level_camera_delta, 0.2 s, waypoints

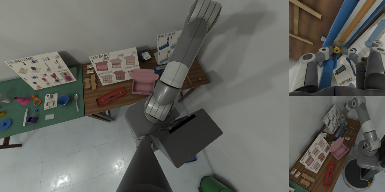R 342 809 692, 16 98 14, -67 0 74, 20, tips 0 -23 175, 30 109 169, 0 21 177, -30 107 171. Camera 913, 0 93 36, 100 0 0

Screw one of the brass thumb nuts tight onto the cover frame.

R501500501500555500485t500509498i500499500m500484494r500501498
